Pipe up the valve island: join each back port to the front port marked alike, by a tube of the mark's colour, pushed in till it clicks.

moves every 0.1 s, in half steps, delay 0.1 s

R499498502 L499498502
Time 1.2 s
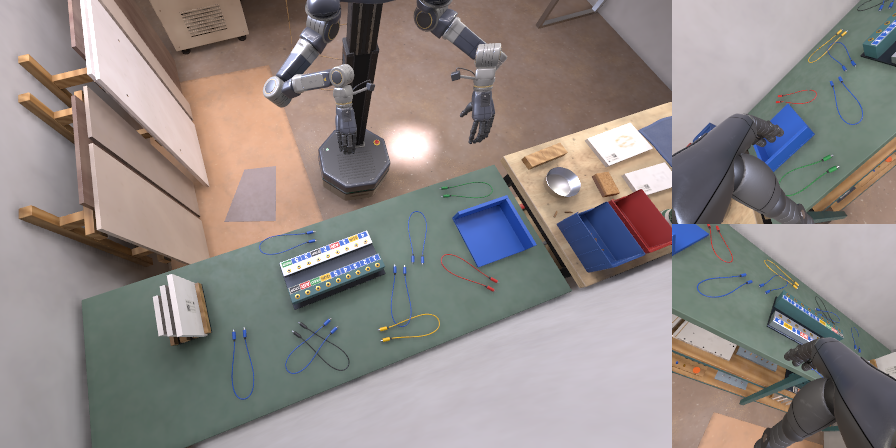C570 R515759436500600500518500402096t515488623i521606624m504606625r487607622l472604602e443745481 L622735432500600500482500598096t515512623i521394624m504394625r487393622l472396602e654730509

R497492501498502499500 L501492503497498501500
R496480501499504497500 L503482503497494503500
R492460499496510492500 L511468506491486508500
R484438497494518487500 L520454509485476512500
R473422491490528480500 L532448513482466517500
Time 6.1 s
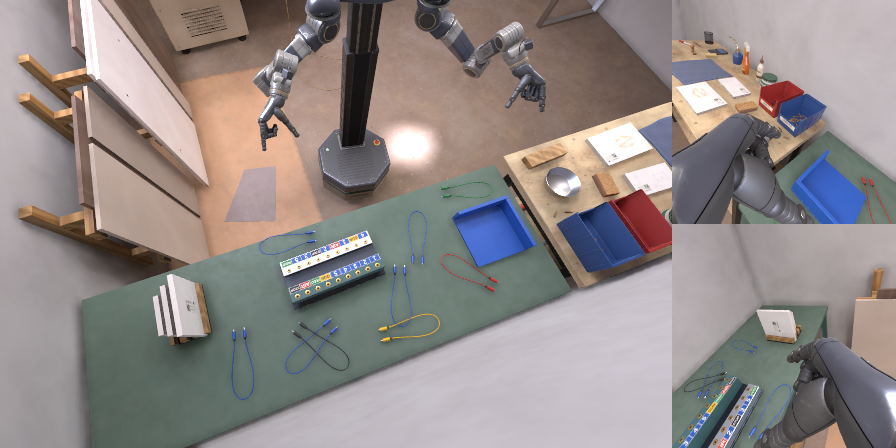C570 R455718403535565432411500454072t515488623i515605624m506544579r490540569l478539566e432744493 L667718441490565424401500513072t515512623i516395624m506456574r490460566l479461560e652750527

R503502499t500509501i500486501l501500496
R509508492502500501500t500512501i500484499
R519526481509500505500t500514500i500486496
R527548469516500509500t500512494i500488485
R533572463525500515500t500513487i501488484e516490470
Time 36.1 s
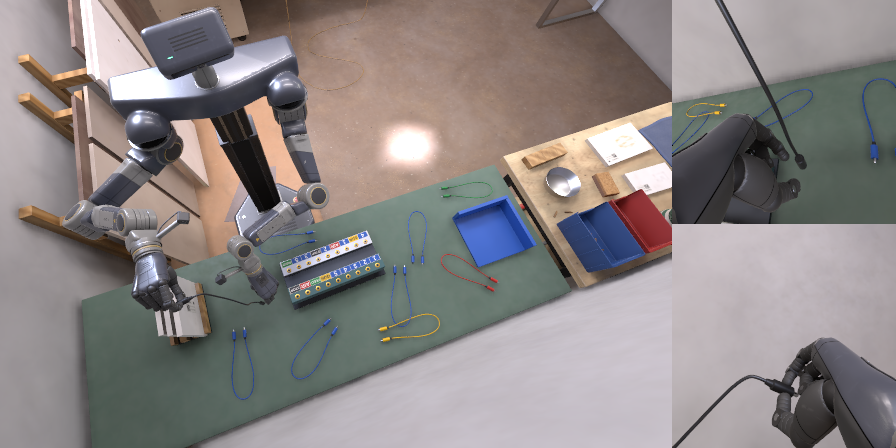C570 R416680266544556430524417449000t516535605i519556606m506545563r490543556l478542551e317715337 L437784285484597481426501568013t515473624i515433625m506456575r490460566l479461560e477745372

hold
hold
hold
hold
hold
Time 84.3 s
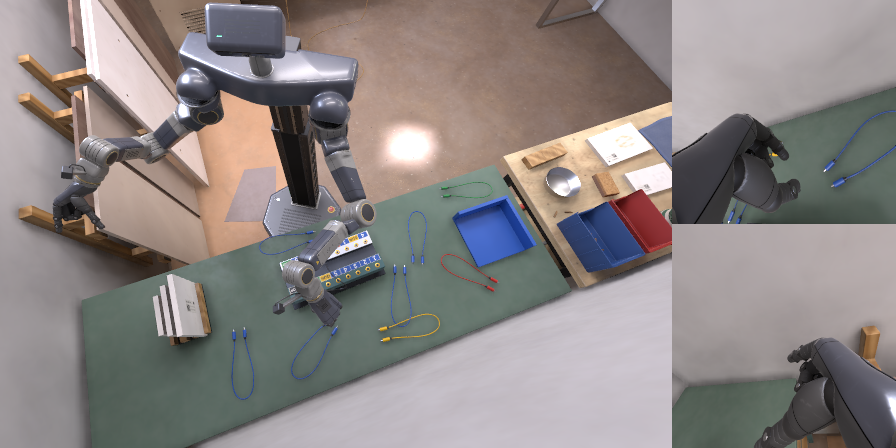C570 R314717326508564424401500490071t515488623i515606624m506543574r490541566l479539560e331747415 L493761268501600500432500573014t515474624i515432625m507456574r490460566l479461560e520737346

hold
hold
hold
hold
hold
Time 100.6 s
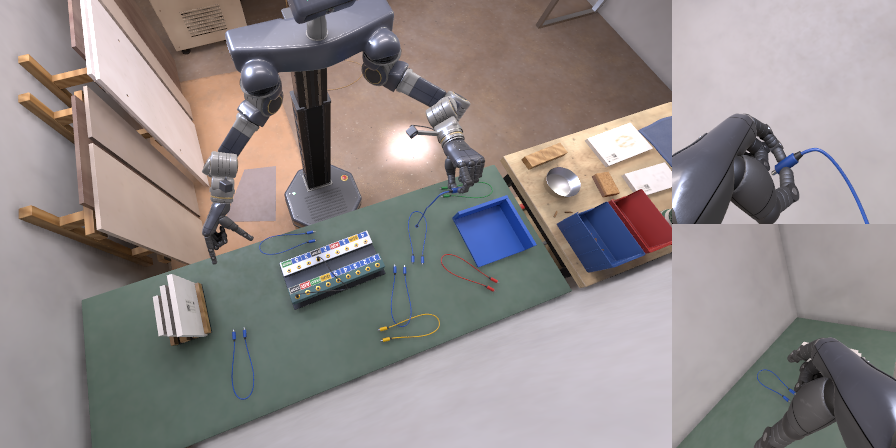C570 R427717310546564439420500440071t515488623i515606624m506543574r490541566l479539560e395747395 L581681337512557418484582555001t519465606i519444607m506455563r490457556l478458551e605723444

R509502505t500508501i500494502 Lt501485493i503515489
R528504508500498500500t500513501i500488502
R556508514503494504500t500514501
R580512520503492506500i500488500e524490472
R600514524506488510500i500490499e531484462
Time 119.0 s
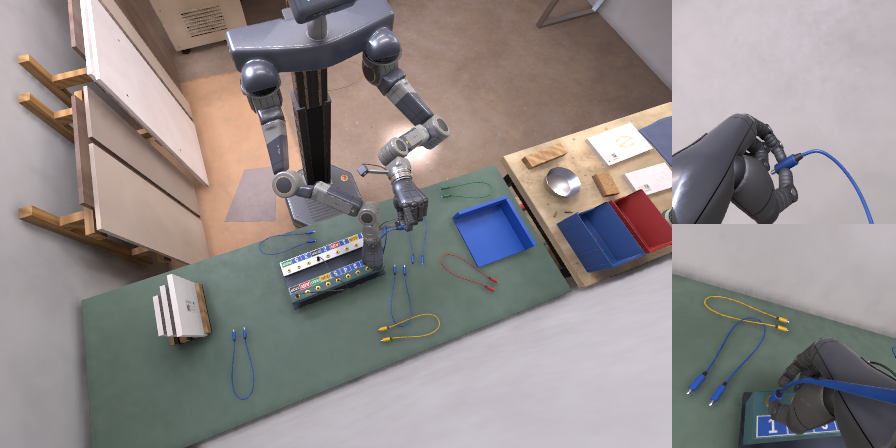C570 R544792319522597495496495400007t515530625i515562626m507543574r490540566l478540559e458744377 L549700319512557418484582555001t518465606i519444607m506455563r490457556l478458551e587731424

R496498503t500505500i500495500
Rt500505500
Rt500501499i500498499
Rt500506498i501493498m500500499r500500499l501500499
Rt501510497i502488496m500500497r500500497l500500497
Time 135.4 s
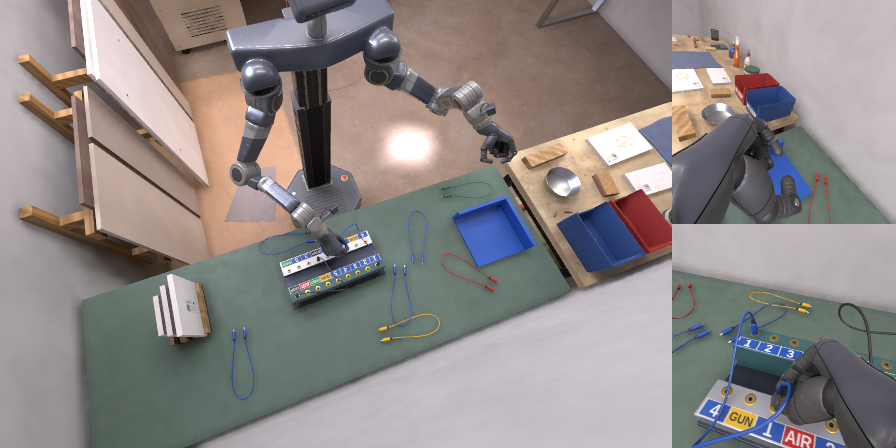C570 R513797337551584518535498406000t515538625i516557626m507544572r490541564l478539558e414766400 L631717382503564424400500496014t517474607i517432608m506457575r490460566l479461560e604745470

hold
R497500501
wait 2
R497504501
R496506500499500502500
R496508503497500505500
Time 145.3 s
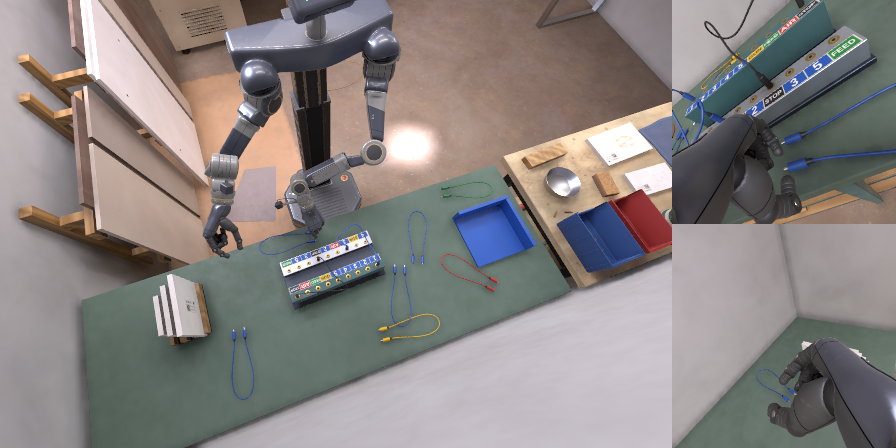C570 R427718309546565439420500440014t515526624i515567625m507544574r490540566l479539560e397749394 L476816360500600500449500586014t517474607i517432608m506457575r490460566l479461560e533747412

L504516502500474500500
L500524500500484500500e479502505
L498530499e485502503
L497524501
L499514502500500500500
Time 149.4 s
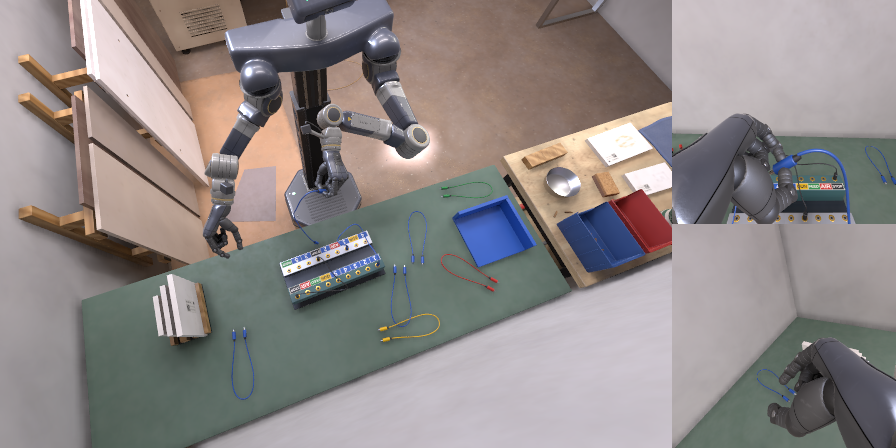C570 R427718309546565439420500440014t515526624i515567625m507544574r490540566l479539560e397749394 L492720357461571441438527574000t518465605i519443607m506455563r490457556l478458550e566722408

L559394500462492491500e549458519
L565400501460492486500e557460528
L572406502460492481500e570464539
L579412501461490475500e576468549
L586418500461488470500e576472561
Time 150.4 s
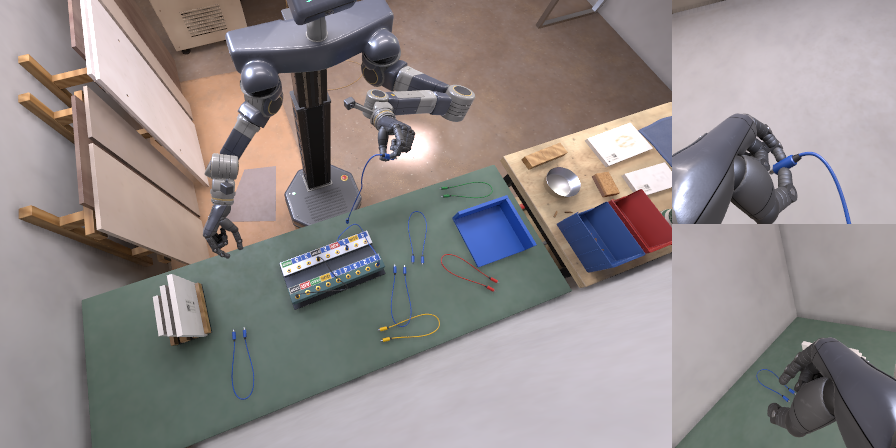C570 R427718309546565439420500440014t515526624i515567625m507544574r490540566l479539560e396749394 L539669355496521402460589520000t518465605i519443607m506455563r490457556l478458550e601704435

L602476500477482458500e545518599
L596482499484486466500e533524588
L582488499490492476500e521524570
L558494502495496488500e510522546
L533496502497498496500e506514528
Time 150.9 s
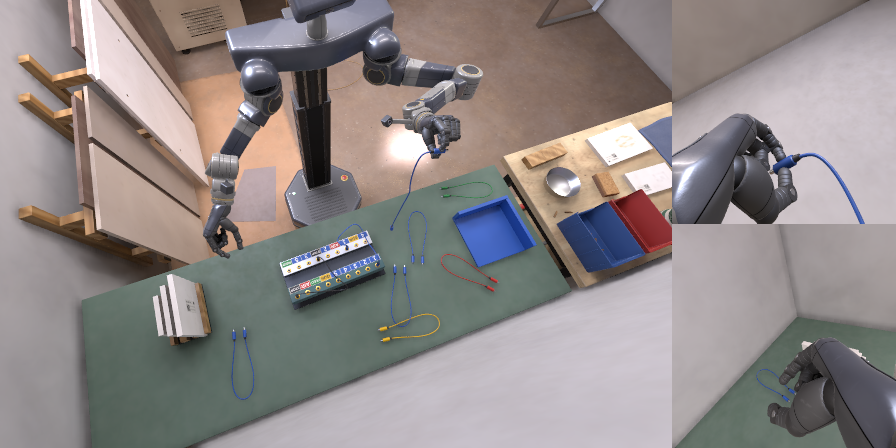C570 R427718309546565439420500440014t515526624i515567625m507544574r490540566l479539560e396749394 L567662354513501401492600500000t518465605i519443607m506455563r490457556l478458550e611707459

L513496500
hold
hold
hold
hold
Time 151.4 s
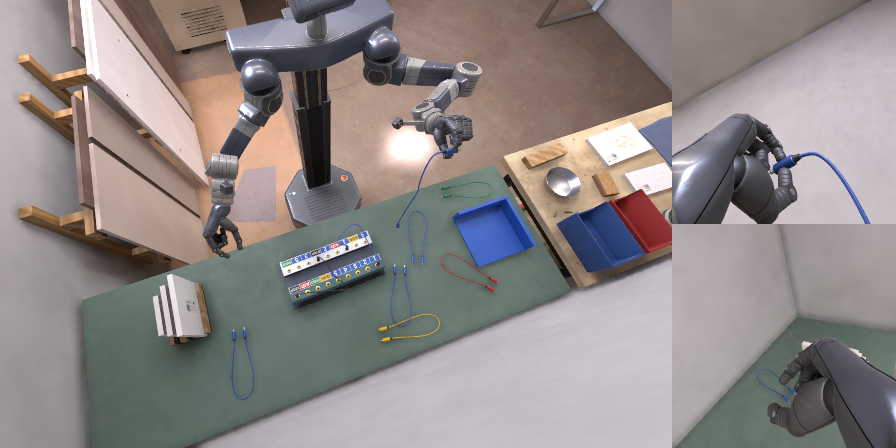C570 R427718309546565439420500440014t515526624i515567625m507544574r490540566l479539560e396749394 L573661354514500401494600499000t518465605i519443607m506455563r490457556l478458550e612709462

hold
L494498503
hold
L494498503
hold
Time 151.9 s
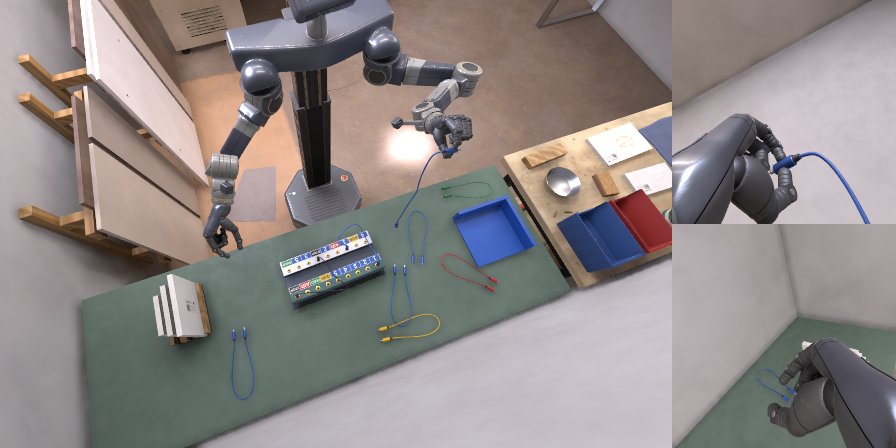C570 R427718309546565439420500440014t515526624i515567625m507544574r490540566l479539560e396749394 L573661355514500401493600499000t518465605i519443607m506455563r490457556l478458550e612709462

hold
hold
Lt502486493i503515490
hold
hold
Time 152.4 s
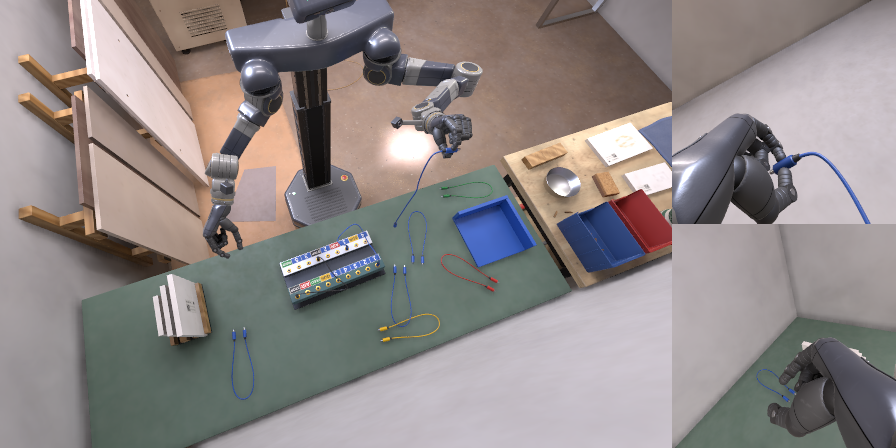C570 R427718309546565439420500440014t515526624i515567625m507544574r490540566l479539560e396749394 L572661355514500401493600499000t518465606i519444607m506455563r490457556l478458550e612709462

hold
hold
hold
hold
hold
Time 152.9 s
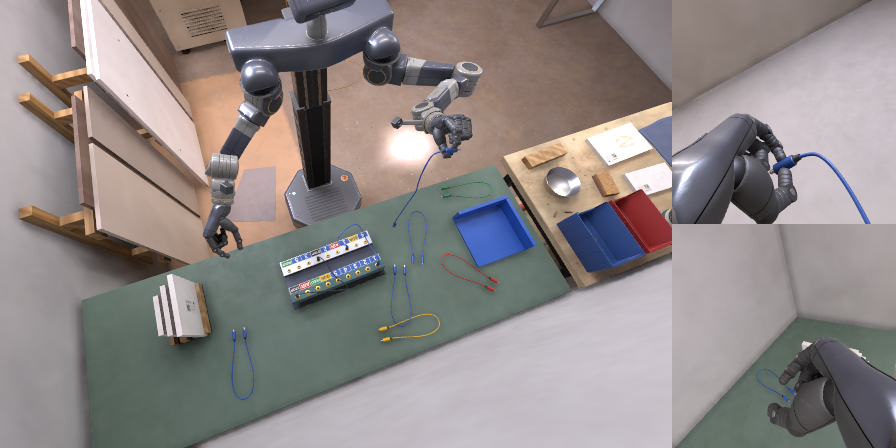C570 R427718309546565439420500440014t515526624i515567625m507544574r490540566l479539560e396749394 L572661355514500401493600499000t517465606i519444607m506455563r490457556l478458550e612709462

hold
hold
hold
hold
R510500507502498501500
R526502514503494504500
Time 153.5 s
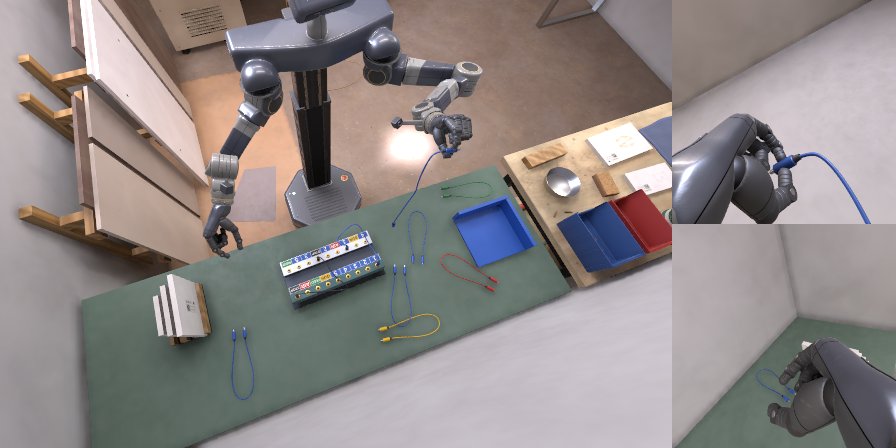C570 R427718309546565439420500440014t515526624i515567625m507544574r490540566l479539560e396749394 L572661355514500401493600499000t517465606i519444607m506455563r490457556l478458550e612709462

R554502522504486509500
R576504532509480514500e511480474
R597506538511476517500e517472464
R610510545510472519500e530470457
R616512546512470520500e540468451
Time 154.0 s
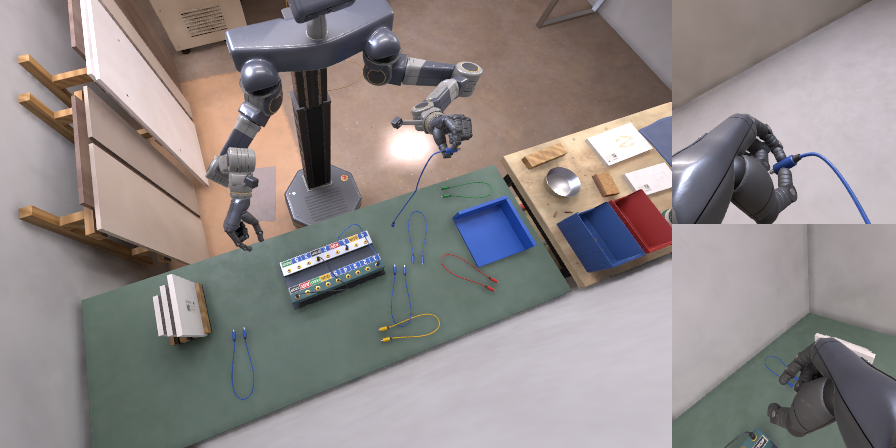C570 R448719318546574452432495427014t515526624i515567625m507544574r490540566l479539560e401744387 L572661355514500401493600499000t517465606i519444607m506455563r490457556l478458550e612709462

R616514546512472520500e550464449
R616516546512472520500e559464450
R614518545513470518500e568464453
R614520545513470518500e569458455
R615524548512470520500e552432458
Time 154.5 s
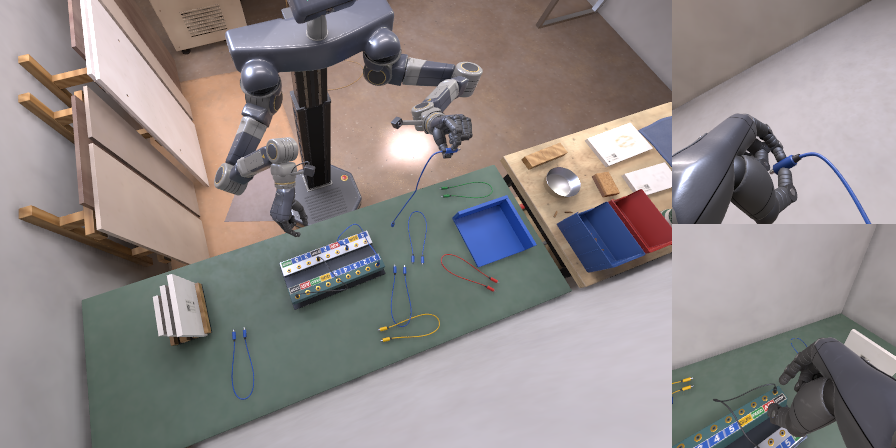C570 R478724330542586471453493412014t515526624i515567625m507544574r490540566l479539560e413736376 L572661355514500401493600499000t517465606i519444607m506455563r490457556l478458550e612709462

R613528547512472520500e544410460
R612532546513472518500e556406467
R611536543512474516500e577438475
R609542542509478514500e599474485 Lt503485493
R606552543506484510500e603500494
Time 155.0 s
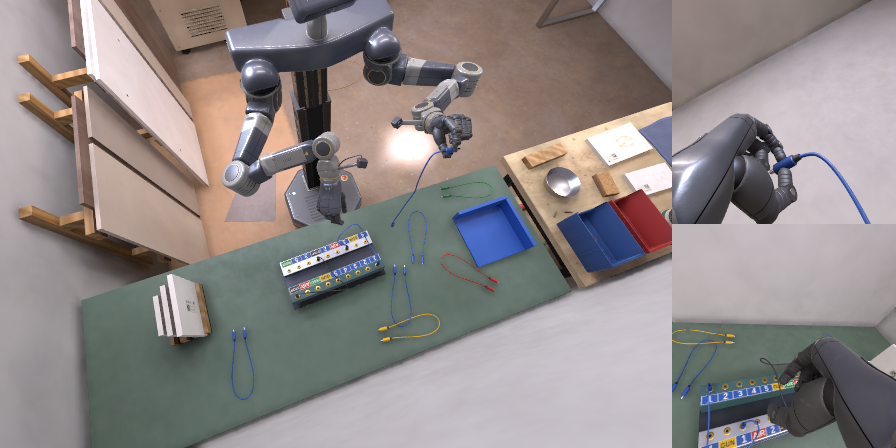C570 R510732343529595491479498402014t515526624i515567625m507544574r490540566l479539560e429717367 L572661355514500401493600499000t517465606i519444607m506455563r490457556l478458550e612709462

R600560542504490505500e598512503
R590574539502496501500e586524509
R577584534e580530516
R557584528
R539578521
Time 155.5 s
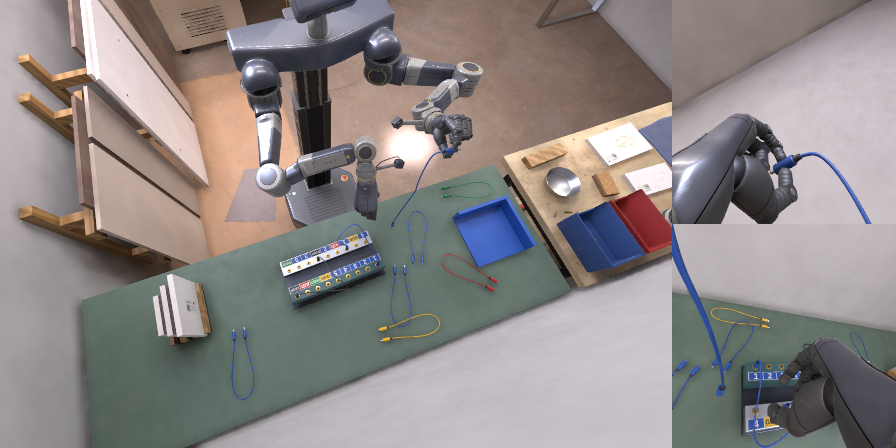C570 R537751354524597497487500401014t515526624i515567625m507544574r490540566l479539560e452721368 L573661355514500401493600499000t518465606i519444607m506455563r490457556l478458550e612708462

R521560511
R509538505
R501516503
R496504503
hold
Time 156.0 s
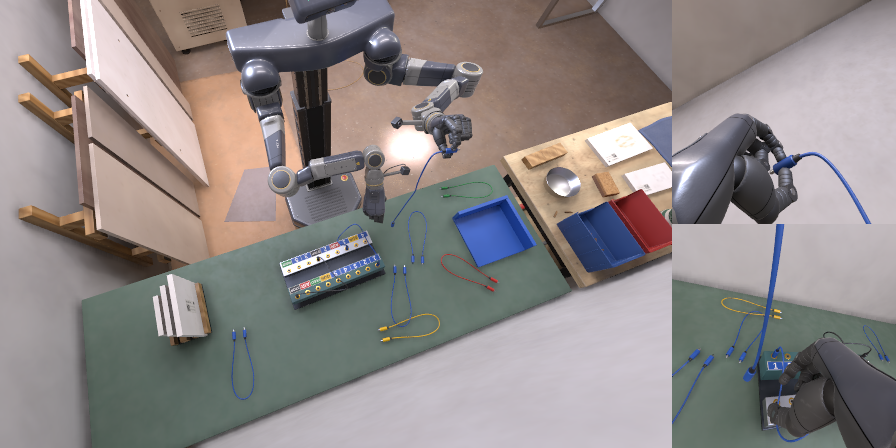C570 R544765357525597497487500401014t515526624i515567625m507544574r490540566l479539560e457728370 L572661355514500401493600499000t518465606i519444607m506455563r490457556l478458550e612708462

hold
hold
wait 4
R504502493499500497500
R513506484501500494500e508498502
R522510480501500489500e510500503
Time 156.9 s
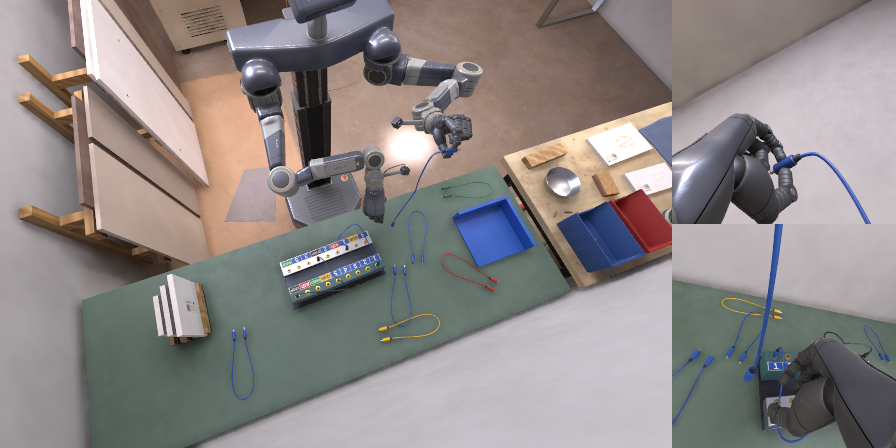C570 R545765356526597497487500401014t515526624i515567625m507544574r490540566l479539560e457728371 L572661355514500401493600499000t518465606i519444607m506455563r490457556l478458550e612708462

R526510477500500487500
R526506485500500491500
R524500493
R520498497
R512496499
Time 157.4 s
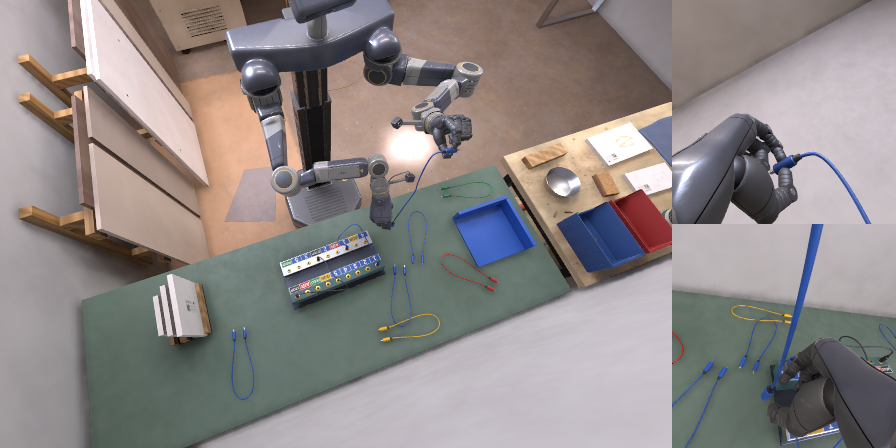C570 R552767351533595498487502401014t515526624i515567625m507544574r490540566l479539560e460729371 L572661354514500401493600499000t518465606i519444607m506455563r490457556l478458550e612708462

R504498500
hold
hold
hold
Rt500504500i500497500
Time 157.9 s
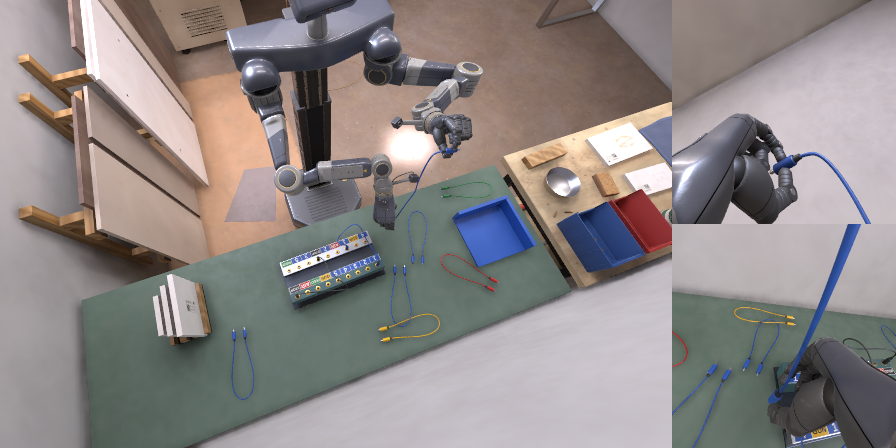C570 R555767351533594497487502401014t515526624i515567625m507544574r490540566l479539560e462729372 L572661355514500401493600499000t518465606i519444607m506455563r490457556l478458550e612708462

Rt500505500
Ri500497500
Rt500504500i500496500
Rt500504500
Rt500504500i500496500
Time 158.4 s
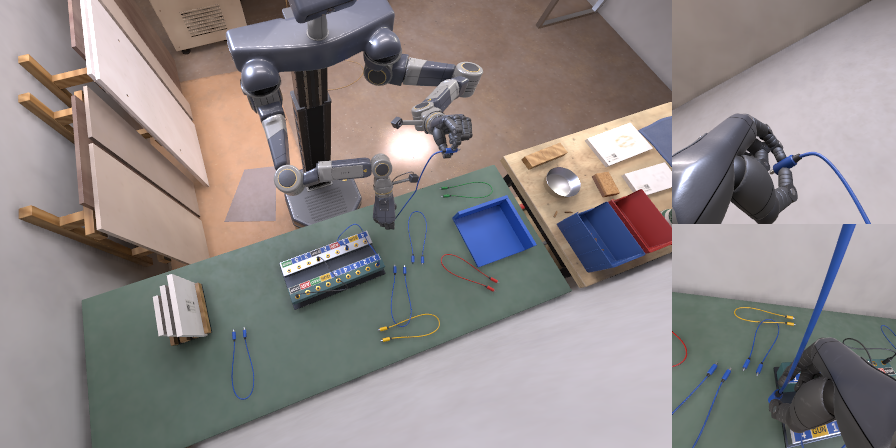C570 R555767351533594497487502401007t515532624i515563625m507544574r490540566l479539560e462729372 L572661355514500401493600499000t518465606i519444607m506455563r490457556l478458550e612708462

Rt500504500i500496500
Rt500504500i500496500
Rt500504500i501496500
Rt500502499i500498499
Rt500507498i501493498m500500498r500500498l500501498
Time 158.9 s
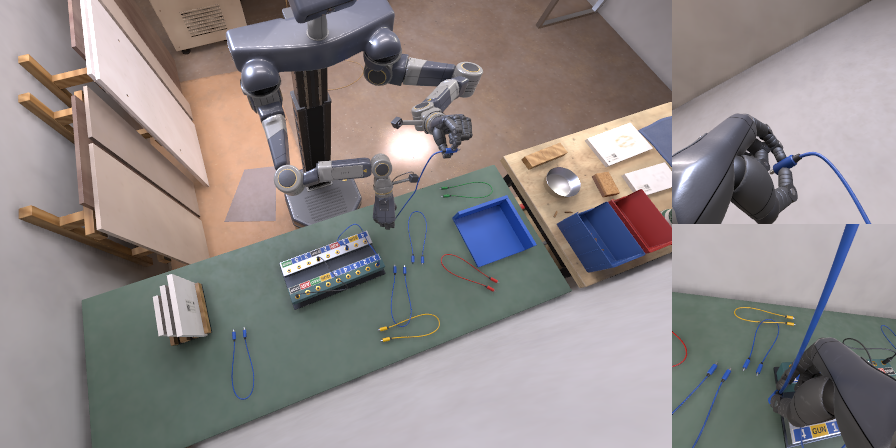C570 R555767351533594497487502401000t515537624i516558625m507544574r490540566l479539560e462729372 L572661355514500401493600499000t518465606i519444607m506455563r490457556l478458550e612708462

Rt501508497i501492497m500500497r500500497l501500497
Rt501506498i501494498
Rm500500497r500500497l500500497
Rt501506498m500500497r500500497
Ri501494498m500500497l500500498
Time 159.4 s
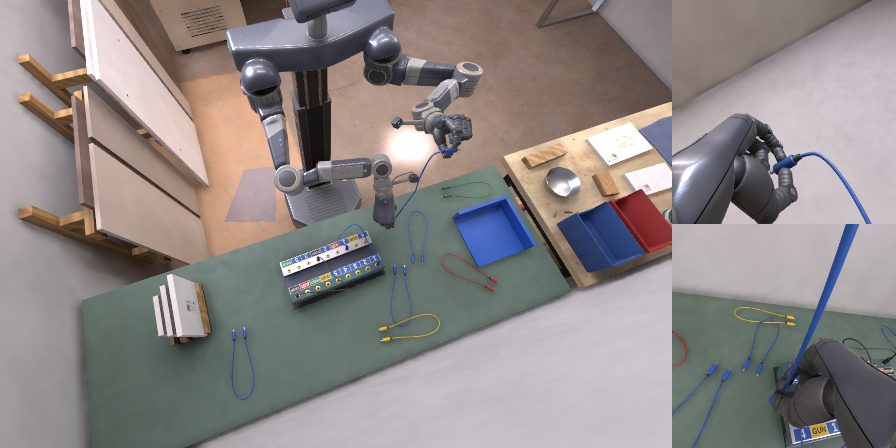C570 R555767351533594497487502401000t515538624i516556625m507544570r490540562l479539556e462729372 L572661355514500401493600499000t518465606i519444607m506455563r490457556l478458550e612708462

Rm500500497r500500497l501501498
Rt501507498m500500497l501501498
Ri501493498m500500497r500501497l500501498
Rm500500497l500500498
Rm500500497r500501498l500501498
Rt501508498m500500497
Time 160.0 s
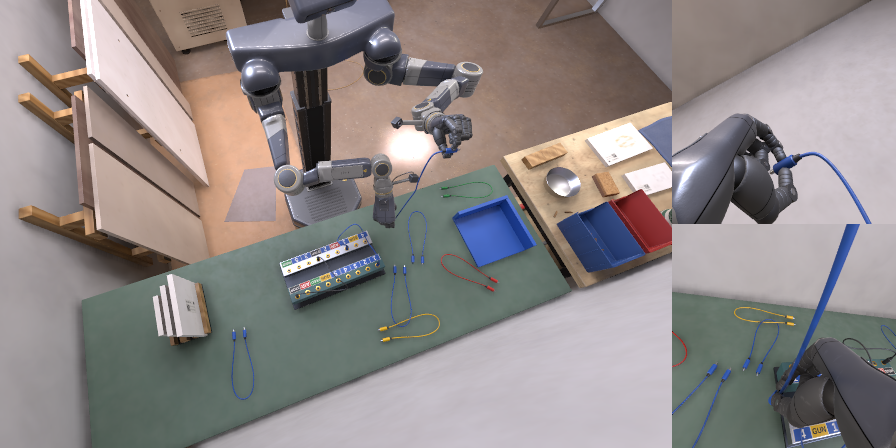C570 R555767351533594497487502401000t515538624i516556625m507544565r490541558l479540552e462729372 L572661355514500401493600499000t518465606i519444607m506455563r490457556l478458550e612708462

Ri502492497m500501498r499501499l500501499
Rt501509497r499501499
Ri501491497
Rt501509497r500501499
hold
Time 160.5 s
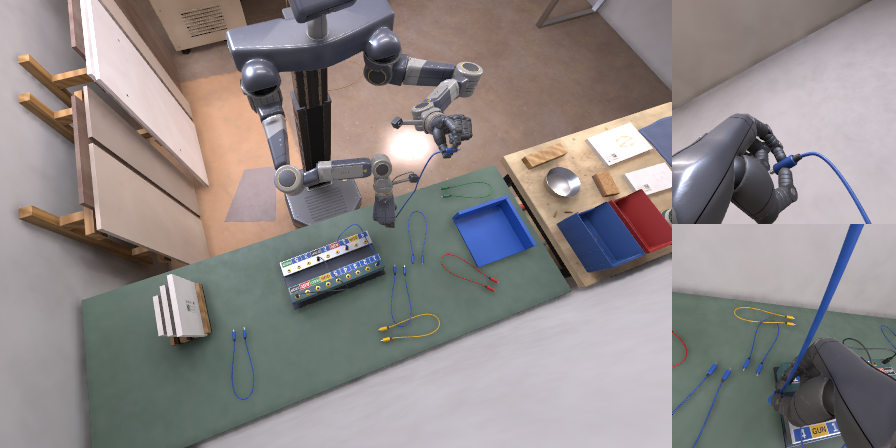C570 R555767351533594497487502401000t515538624i516556625m507545563r490542556l478541551e462729372 L572661355514500401493600499000t518465606i519444607m506455563r490457556l478458550e612708462

Rt501510497r500501499
Ri502490497
hold
hold
Rt501511496i501489496 Lt504485492
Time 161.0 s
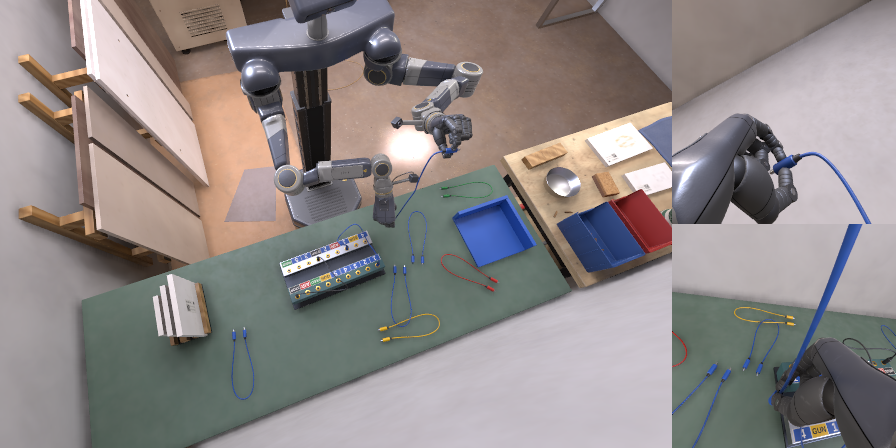C570 R555767351533594497487502401000t515538624i517556625m507545563r490543556l478541551e462729372 L572661355514500401493600499000t518465606i519444607m506455563r490457556l478458550e612708462

Rt501512496
Ri501488496
hold
hold
R490494493 L487500500
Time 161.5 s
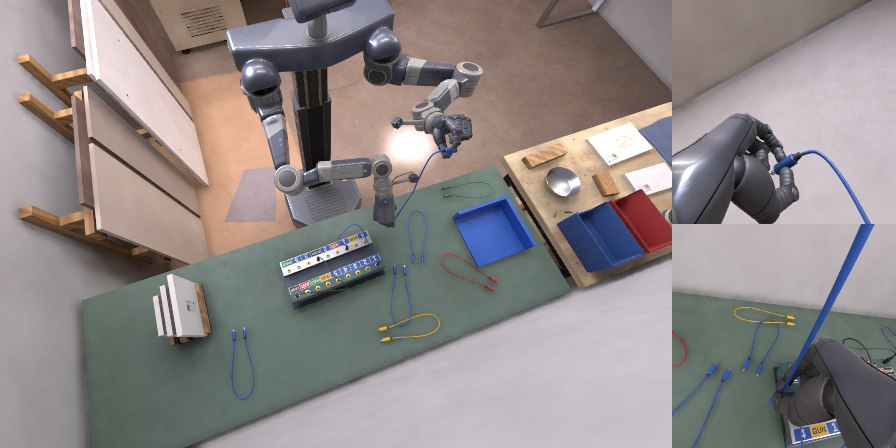C570 R555767351533594497487502401000t515538624i516556625m507545563r490543556l478541551e462729372 L572661355514500401493600499000t519465606i519444607m506455563r490457556l478458550e612708462

R480488478500498500500 L477500497
R464488456499498502500 L459512492
R451492435498496504500t502510497i502490496e464490487 L443530488e491514461
R439506415498494504500e453492486 L436552484e485528456
R433524405497494505500i501491497e450502492 L436572484e483546455
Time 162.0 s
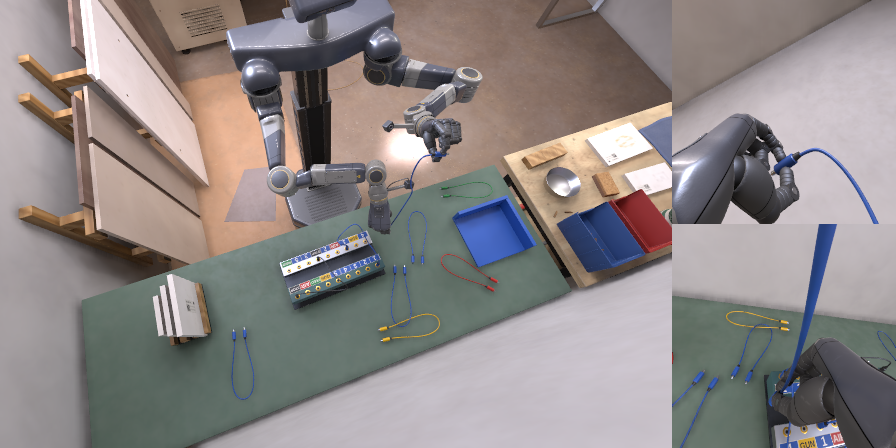C570 R548765341531595497489501401000t515538624i516556625m507545563r490543556l478541551e455728370 L565665353514500401493600499001t520465606i519444607m506455563r490457556l478458550e610709455

R435546409497494505500i501490497e458514498 L443586488e480558465
R442564422495494504500t502513496i502488496e469524504 L453592491e481564476
R454574442495496504500t501512496i502489496e483528507 L464598495e482564488
R467574460495498504500t501510497i502491497e495528509 L472600497e484560496
R481558476496498503500t501508498i501493498e505520507 L481592497e486550504
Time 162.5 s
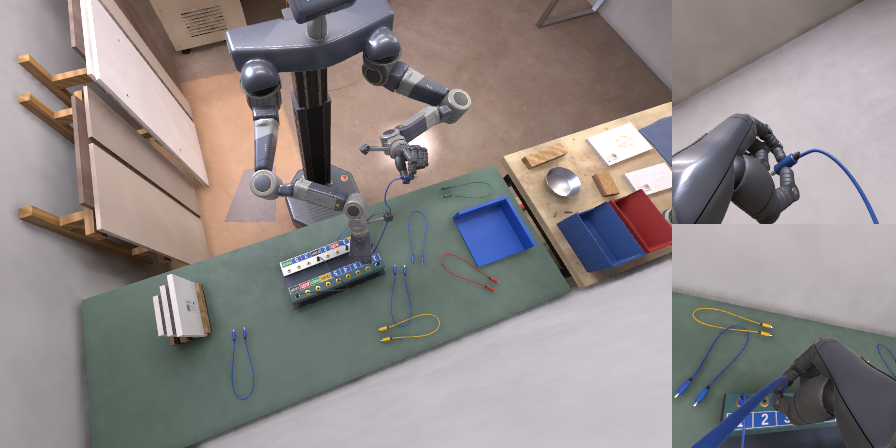C570 R532781317526596496495498400000t515538624i516556626m507545563r490543556l478541551e442734370 L551691349514499401493600498001t520465606i519444607m506455563r490457556l478458550e604728445

R490536490t501506498i501494498m500499501r500500501l500500501 L488578498e489540508
R494516499t501505499i500495499m500499503r500499502l500499502 L491554500e494526508
R496504503500500500500i500496499m500499504r500499503l501499503 L493534501e499514506
Rt500504499m499499504r500499504l501499503 L495514502
Rm499499504l501499503 Lt501485493
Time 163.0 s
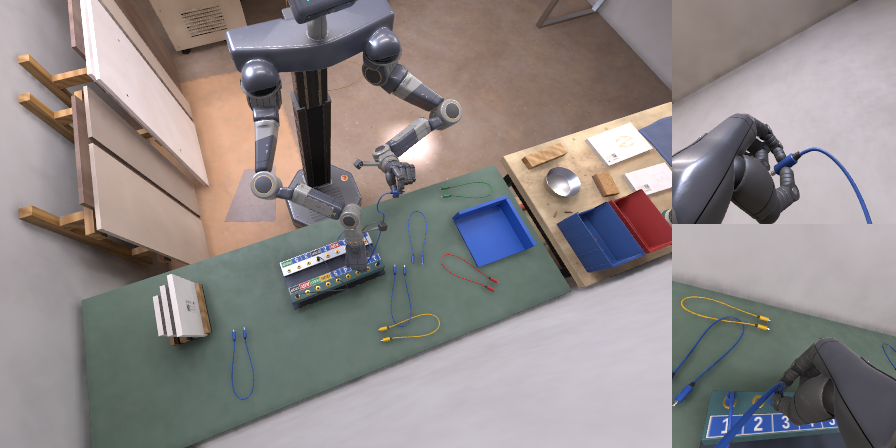C570 R530788315525597496495497400000t515538625i516556626m507544565r490542558l478541553e442735371 L549707348514499401493600498001t520465606i519444607m506455563r490457556l478458550e602734445

Rr500499503 L497498501
Rt501504499i501496499m500500503l500500502
Rr500499502l500500502
Ri501497499m500500502r500500502
Ri500497499
